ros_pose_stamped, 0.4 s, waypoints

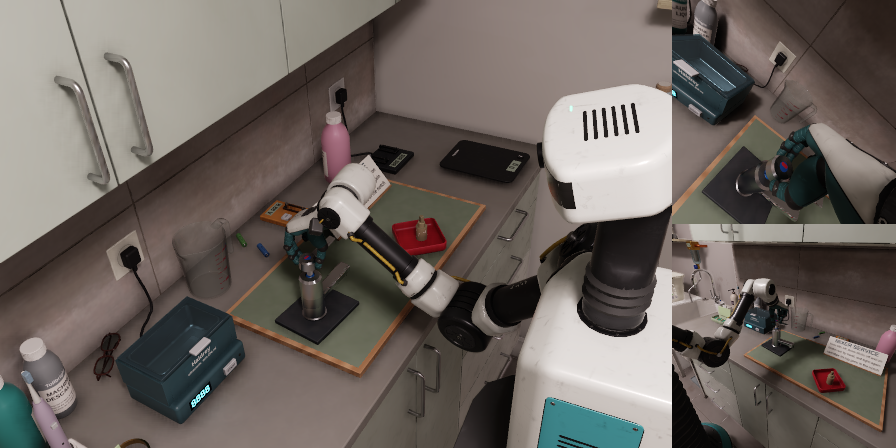R 568 -327 172, 1 0 -100, 100 -5 1, 30, tips 15 24 124, 23 69 125, 6 68 125, -10 43 56, -22 42 51. Base. Camera -8 564 1022, 40 -71 -59, -89 -45 -7
pose: {position: {x: 0.5676, y: -0.3269, z: 0.1725}, orientation: {x: 0.725, y: 0.689, z: 0.003, w: 0.005}}
gripper: {position: 0.0299}
thumb: {thumb_x: 0.0152, thumb_y: 0.0237, thumb_z: 0.1242}
index: {index_x: 0.0232, index_y: 0.0693, index_z: 0.1253}
middle: {middle_x: 0.0060, middle_y: 0.0677, middle_z: 0.1252}
ring: {ring_x: -0.0100, ring_y: 0.0432, ring_z: 0.0558}
little: {little_x: -0.0218, little_y: 0.0417, little_z: 0.0509}
base: {forward: 0.0000, left: 0.0000, turn_left: 0.000}

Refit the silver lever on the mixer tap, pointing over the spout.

pose: {position: {x: 0.5674, y: -0.3278, z: 0.1616}, orientation: {x: 0.715, y: 0.699, z: 0.004, w: 0.004}}
gripper: {position: 0.0154}
thumb: {thumb_x: 0.0202, thumb_y: 0.0677, thumb_z: 0.1040}
index: {index_x: 0.0205, index_y: 0.0465, index_z: 0.1171}
middle: {middle_x: 0.0056, middle_y: 0.0459, middle_z: 0.1150}
ring: {ring_x: -0.0101, ring_y: 0.0434, ring_z: 0.0556}
little: {little_x: -0.0214, little_y: 0.0417, little_z: 0.0509}
base: {forward: -0.0001, left: 0.0000, turn_left: 0.000}
